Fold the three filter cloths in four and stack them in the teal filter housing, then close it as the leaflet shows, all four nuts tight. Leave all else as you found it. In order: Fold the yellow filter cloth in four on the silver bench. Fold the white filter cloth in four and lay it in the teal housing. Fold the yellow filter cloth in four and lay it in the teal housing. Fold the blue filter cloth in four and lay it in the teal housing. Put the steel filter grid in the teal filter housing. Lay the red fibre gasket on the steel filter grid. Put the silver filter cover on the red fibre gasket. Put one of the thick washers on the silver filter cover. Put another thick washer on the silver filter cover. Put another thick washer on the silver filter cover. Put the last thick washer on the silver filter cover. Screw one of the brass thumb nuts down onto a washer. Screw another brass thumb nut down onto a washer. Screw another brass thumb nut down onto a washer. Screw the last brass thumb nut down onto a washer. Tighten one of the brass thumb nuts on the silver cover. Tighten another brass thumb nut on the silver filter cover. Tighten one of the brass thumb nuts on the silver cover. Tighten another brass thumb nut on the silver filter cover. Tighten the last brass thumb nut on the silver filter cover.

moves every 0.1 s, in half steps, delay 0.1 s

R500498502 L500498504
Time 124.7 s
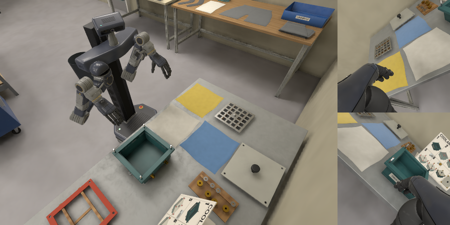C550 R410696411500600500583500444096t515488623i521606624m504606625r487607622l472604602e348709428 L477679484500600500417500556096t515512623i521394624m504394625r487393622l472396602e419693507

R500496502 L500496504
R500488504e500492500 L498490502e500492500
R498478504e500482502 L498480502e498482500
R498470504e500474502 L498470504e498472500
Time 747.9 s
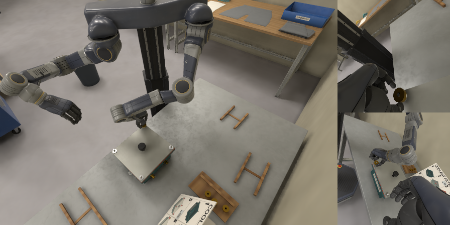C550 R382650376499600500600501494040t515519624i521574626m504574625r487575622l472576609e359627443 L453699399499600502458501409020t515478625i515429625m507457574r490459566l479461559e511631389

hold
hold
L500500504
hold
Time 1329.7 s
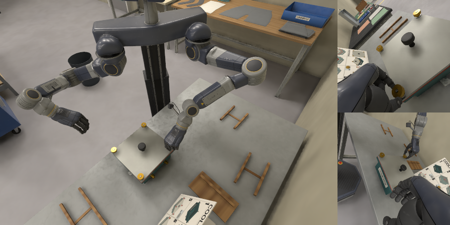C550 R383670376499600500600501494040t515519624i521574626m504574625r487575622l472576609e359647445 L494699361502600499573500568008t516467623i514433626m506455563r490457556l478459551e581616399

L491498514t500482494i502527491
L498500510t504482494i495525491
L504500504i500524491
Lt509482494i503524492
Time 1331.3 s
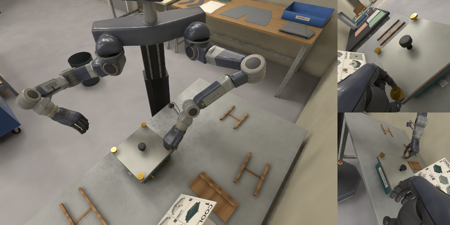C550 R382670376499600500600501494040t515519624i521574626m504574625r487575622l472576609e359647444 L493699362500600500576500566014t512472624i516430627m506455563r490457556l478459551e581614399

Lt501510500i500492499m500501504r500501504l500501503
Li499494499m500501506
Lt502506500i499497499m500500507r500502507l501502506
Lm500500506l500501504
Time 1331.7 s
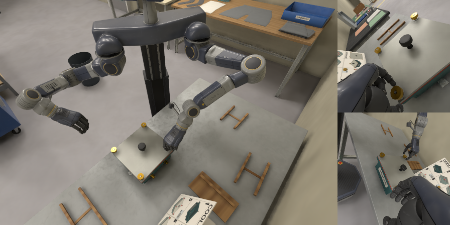C550 R382670376499600500600501494040t515519624i521574626m504574625r487575622l472576609e359647444 L493699362500600500575500566026t513481624i516423626m506456567r490458559l478460553e581615399

Li499501500m500500505r500499503l500500502
Lr500500502l500500502
Li500501500m500500502r500500502l501501502
L502494504r500501502l501501503
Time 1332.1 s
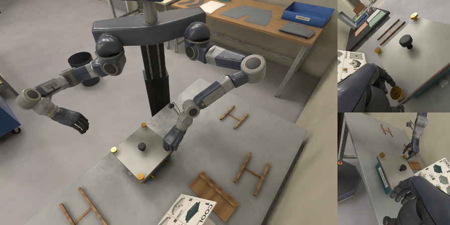C550 R382670376499600500600501494040t515519624i521574626m504574625r487575622l472576609e359647444 L493699362500600500575500566027t514482624i515424626m506456573r490459564l478460557e581615399

L504490504
L504484502
L502478502
L502472504
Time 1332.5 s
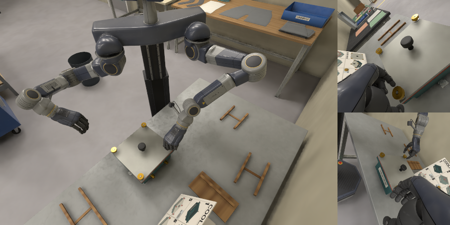C550 R382670376499600500600501494040t515519624i521574626m504574625r487575622l472576609e359647444 L493697362500600500575500566026t514482624i515425626m506456574r490459566l479461560e581613399

L502472504
L502482502
hold
L500498502
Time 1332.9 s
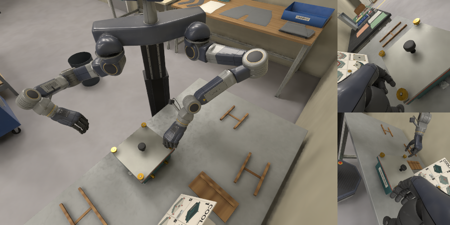C550 R382670376499600500600501494040t515519624i521574626m504574625r487575622l472576609e359647444 L493692362500600500575500566026t514482624i515425626m506456574r490459566l479461560e582609400

hold
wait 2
Rt500494500i500506500m500507500r501506500l500507500 L504486504500496500500t501507501i500493500
Rt500486500i500514500m500515500r501514500l500515499 L506470506500492500500t501515501i500485500e502478508
Rt500478500i500521500m500522500r500518500l500520496 L510456512500486500500t501522500i500478500e505468514
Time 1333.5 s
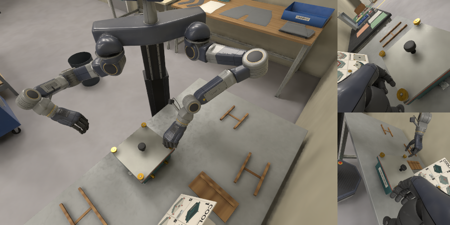C550 R382670376499600500600501494042t515518624i521576626m504575625r487576622l472578609e359647444 L493691362500600500575500567029t514483624i515423626m506456574r490459566l479461560e582608400

Rt500475499i500524499m500525500r500523499l500520493 L513446516500482500500t500524498i500479498e511466520
Rt500482498i500518498 L515442521500480500500i500485498e511464524
Rm500510499r500510499 L515444527500478500500
Rr500505500l500502499 L515446535500476500500e517488525
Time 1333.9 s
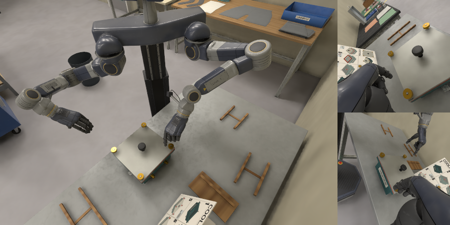C550 R382670376499600500600501494096t515490624i521604625m504603626r488602622l472602603e359647444 L495680364500600500566500575068t515510623i515397624m506456574r490459566l479461560e584601405

Rm500501500 L514448543500476500500e521500523
Rr500502500 L512452554500478500500e519508519
L510456560500478500500e516522511
L509460570500476500500e506518502
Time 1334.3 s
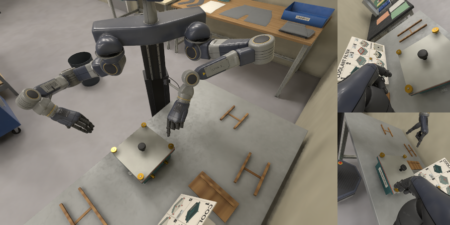C550 R382670376499600500600501494096t515488623i521606624m504607625r487607622l472604602e359647444 L498670372500600500553500585072t515512623i515394624m506456574r490459566l479461560e588599410

L507462576502476498500e498510490
L505470578502478498500e485506479
L505478574502482500500
L504484560500486500500
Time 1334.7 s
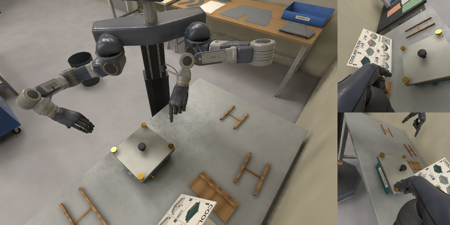C550 R382670376499600500600501494096t515488623i521606624m504606625r487607621l472604602e359647444 L500661389500600500535500594072t515512623i515394624m506456574r490459566l479461560e588602409

L504492546500490498500e477490475
L503496526502494498500e483502481
L500498510502498500500
hold
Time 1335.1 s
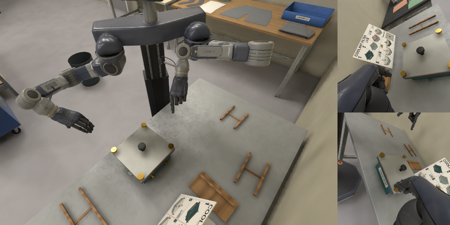C550 R382670376499600500600501494096t515488623i521606624m504606625r487607621l472604602e359647444 L501658398500600500527500596072t515512623i515394624m506456574r490459566l479461560e584601405

hold
L502500504
hold
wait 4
L500500504
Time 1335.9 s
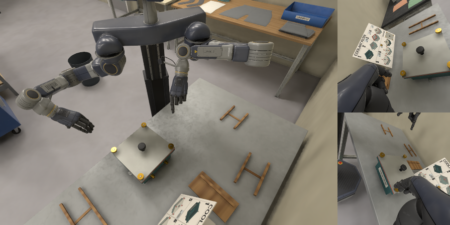C550 R382670376499600500600501494096t515488623i521606624m504606625r487607621l472604602e359647444 L501658398500600500527500596072t515512623i515394624m506456574r490459566l479461560e584601405

hold
hold
hold
hold
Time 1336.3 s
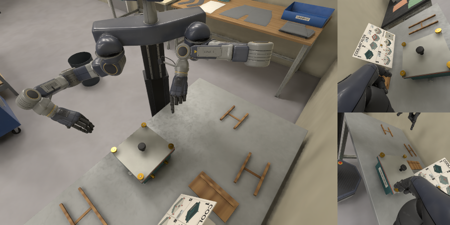C550 R382670376499600500600501494096t515488623i521606624m504606625r487607621l472604602e359647444 L500659398500600500527500596072t515512623i515394624m506456574r490459566l479461560e584601404

hold
hold
hold
hold
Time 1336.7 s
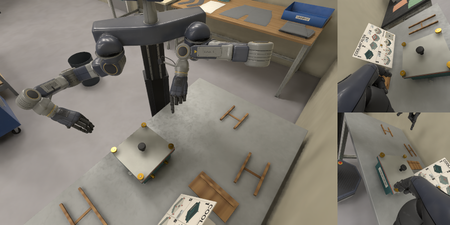C550 R382670376499600500600501494096t515488623i521606624m504606625r487607621l472604602e359647444 L500659398500600500527500596072t515512623i515394624m506456574r490459566l479461560e584600404

hold
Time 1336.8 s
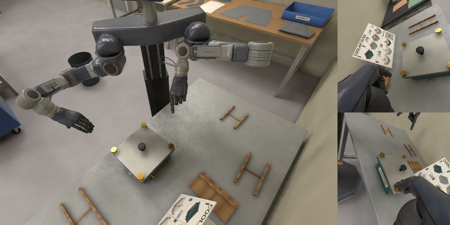C550 R382670376499600500600501494096t515488623i521606624m504606625r487607621l472604602e359647444 L500659398500600500527500596072t515512623i515394624m506456574r490459566l479461560e584600404

hold
hold
hold
hold
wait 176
done
